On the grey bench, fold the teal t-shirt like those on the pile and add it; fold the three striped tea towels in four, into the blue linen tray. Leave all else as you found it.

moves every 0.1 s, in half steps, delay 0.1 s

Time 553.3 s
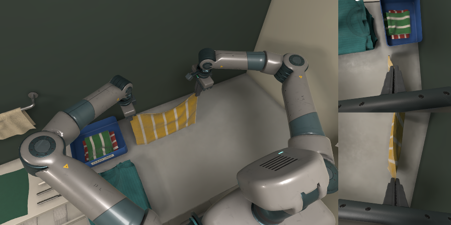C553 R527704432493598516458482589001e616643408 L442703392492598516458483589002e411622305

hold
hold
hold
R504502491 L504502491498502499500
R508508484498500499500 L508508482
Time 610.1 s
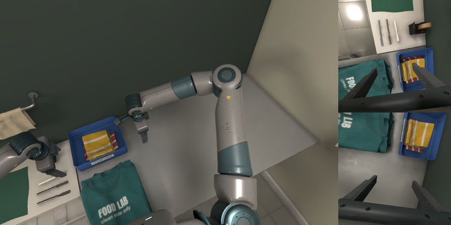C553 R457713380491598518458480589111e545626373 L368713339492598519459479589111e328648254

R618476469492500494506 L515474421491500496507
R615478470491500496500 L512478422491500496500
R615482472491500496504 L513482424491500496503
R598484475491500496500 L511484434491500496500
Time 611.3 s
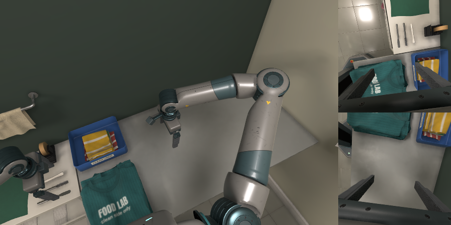C553 R490706372495599510458489590128e577625366 L372707317496599511459489590128e325645240

hold
L501498498
hold
hold
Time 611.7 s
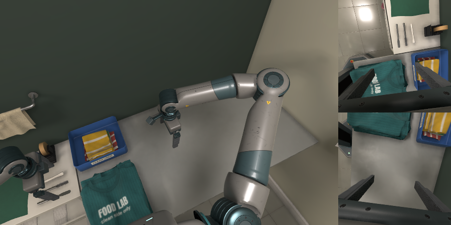C553 R490706372495599510458489590128e577625366 L372706317496599511459489590128e325645240

hold
hold
hold
hold
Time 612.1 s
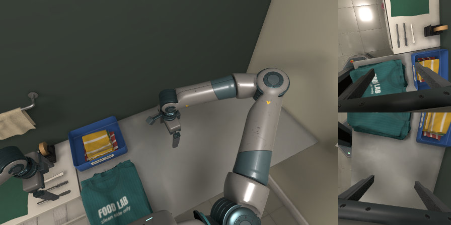C553 R490706372495599510458489590128e577625366 L372706317496599510459489590128e325645240

done
